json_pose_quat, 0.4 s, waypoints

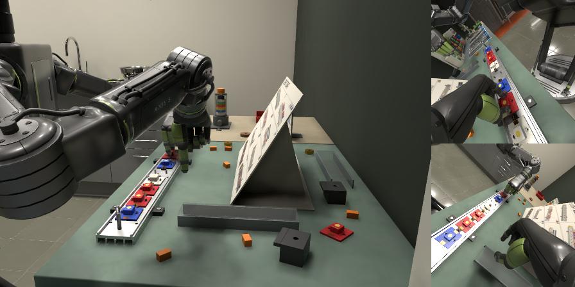R 398 -203 129, 0 -1 -100, 18 98 -1, 15, tips 15 25 124, 15 68 125, 7 43 74, -10 40 66, -21 39 60. L 403 153 48, -1 0 -100, 36 93 -1, 7, tips 15 -32 124, 16 -62 125, 6 -45 63, -10 -42 56, -22 -42 51. Base. Camera 306 -889 368, 22 94 -28, 97 -23 0
{"right": {"position": [0.398, -0.203, 0.129], "rotation": [0.000, -0.089, -0.996, 0.006], "gripper": 0.015, "thumb": [0.015, 0.025, 0.124], "index": [0.015, 0.068, 0.125], "middle": [0.007, 0.043, 0.074], "ring": [-0.010, 0.040, 0.066], "little": [-0.021, 0.039, 0.060]}, "left": {"position": [0.403, 0.153, 0.048], "rotation": [0.002, -0.184, -0.983, 0.002], "gripper": 0.007, "thumb": [0.015, -0.032, 0.124], "index": [0.016, -0.062, 0.125], "middle": [0.006, -0.045, 0.063], "ring": [-0.010, -0.042, 0.056], "little": [-0.022, -0.042, 0.051]}, "base": [0.000, 0.000, 0.000]}

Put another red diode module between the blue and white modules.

{"right": {"position": [0.399, -0.203, 0.129], "thumb": [0.015, 0.026, 0.124]}, "left": {"position": [0.403, 0.153, 0.047], "rotation": [0.003, -0.184, -0.983, 0.002], "gripper": 0.000, "thumb": [0.019, -0.062, 0.110], "index": [0.022, -0.031, 0.110], "ring": [-0.011, -0.042, 0.057], "little": [-0.021, -0.042, 0.051]}}
